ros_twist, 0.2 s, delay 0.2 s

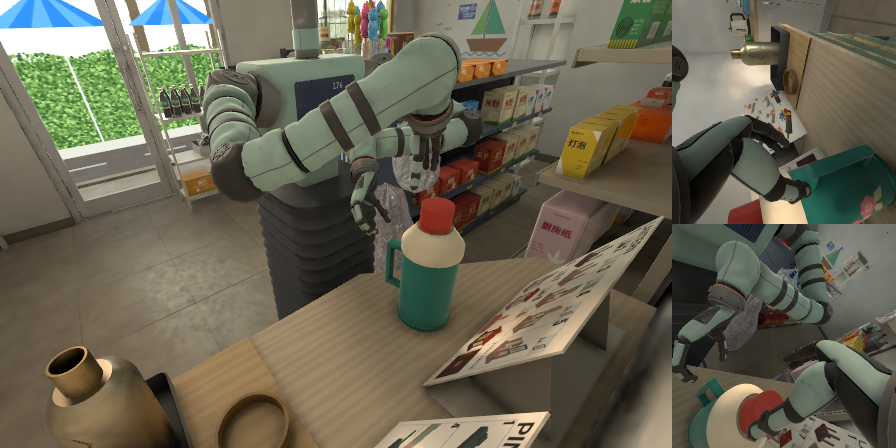R 433 -66 337, 1 0 -100, -39 92 0, 81, tips 13 -8 104, 18 88 105, 3 88 105. L 345 -79 195, 69 15 -71, -22 98 0, 50, tips 13 -8 104, 18 -70 106, 3 -70 105. Base. Camera 746 -506 559, -68 52 -53, 63 78 -4

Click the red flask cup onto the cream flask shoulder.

right_twist: {linear: {x: -0.034, y: -0.020, z: 0.010}, angular: {x: 0.00, y: 0.00, z: 0.00}}
right_gripper: {position: 0.081}
right_thumb: {thumb_x: 0.000, thumb_y: 0.000, thumb_z: 0.000}
right_index: {index_x: -0.001, index_y: -0.005, index_z: -0.001}
right_middle: {middle_x: 0.000, middle_y: 0.000, middle_z: 0.000}
left_twist: {linear: {x: -0.032, y: -0.009, z: 0.034}, angular: {x: 0.00, y: 0.00, z: 0.00}}
left_gripper: {position: 0.050}
left_thumb: {thumb_x: 0.000, thumb_y: 0.000, thumb_z: 0.000}
left_index: {index_x: 0.000, index_y: 0.000, index_z: 0.000}
left_middle: {middle_x: 0.000, middle_y: 0.000, middle_z: 0.000}
cmd_vel: {linear: {x: 0.000, y: 0.000}, angular: {z: 0.00}}
